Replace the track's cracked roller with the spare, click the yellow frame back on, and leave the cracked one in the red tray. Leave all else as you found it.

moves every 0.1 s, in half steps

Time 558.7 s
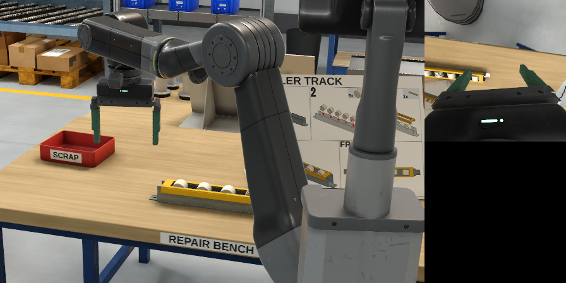C518 R460621599500600500400500500110e516555525

R502498499
B505498500
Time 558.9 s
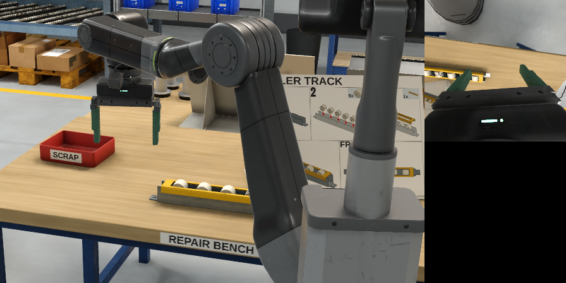C518 R460621599500600500400500500110e516555525

B517494500
B529489500
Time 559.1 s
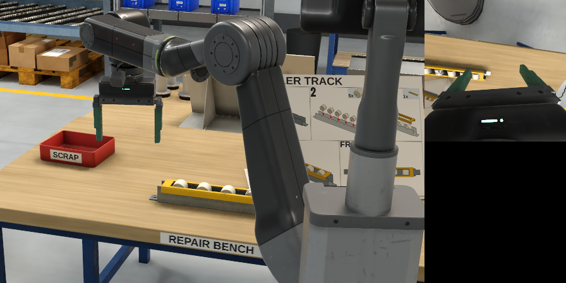C518 R461621603500600500400500500110e517555528

B535487500
B529489500
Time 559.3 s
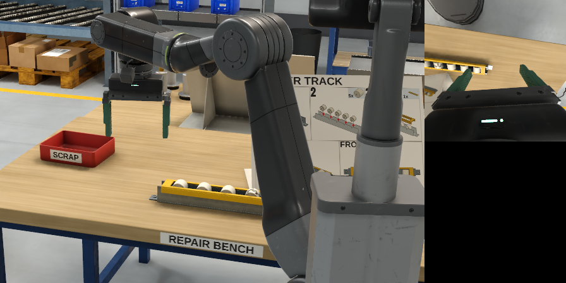C518 R465621612500600500400500500110e520555536

B515494500
hold
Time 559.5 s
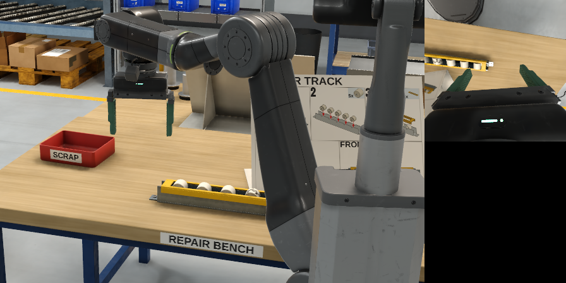C518 R466621615500600499400500501110e521555540

hold
hold
